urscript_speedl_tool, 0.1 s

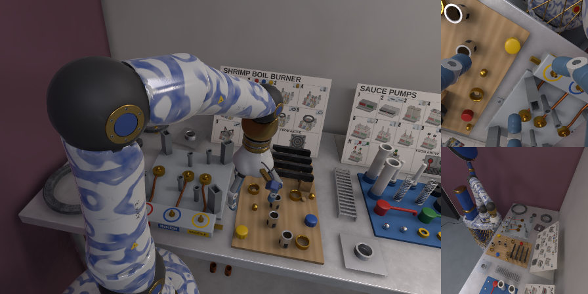R 96 518 472, -1 100 0, -98 -1 18, 94, tips 0 -59 147, 46 26 147, -46 26 147. Base. Camera 701, 4 62 78, 100 -6 0

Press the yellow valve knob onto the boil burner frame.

speedl(in_tool([0.011, -0.017, 0.263, 0.00, 0.00, 0.00]), a=5)
rq_move(120)
set_thumb([0.000, 0.024, 0.000])
set_index([-0.032, -0.020, 0.000])
set_middle([0.032, -0.016, 0.000])
set_base([0.000, 0.000, 0.00])
